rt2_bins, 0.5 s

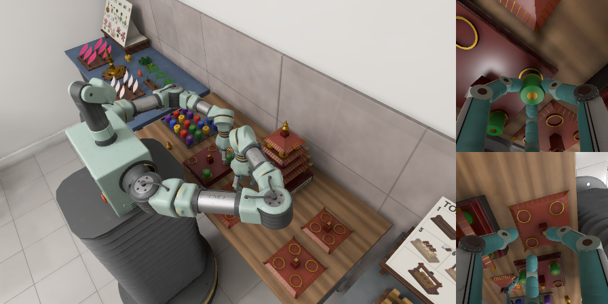R 378 -251 190, 0 0 -100, -71 71 0, 45, tips 0 -31 147, 27 15 147, -27 15 147. L 475 -16 72, 0 0 -100, 92 -40 0, 30, tips 0 23 146, 20 -11 146, -20 -11 146. Base. Camera -65 -787 1118, 39 56 -73, 78 -63 -6

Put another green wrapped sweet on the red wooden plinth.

0 128 128 128 128 128 128 172 128 128 128 128 128 128 128 128 128 128 128 117 128 128 128 229 128 128 128 128 128 128 128 128 128 128 128 128
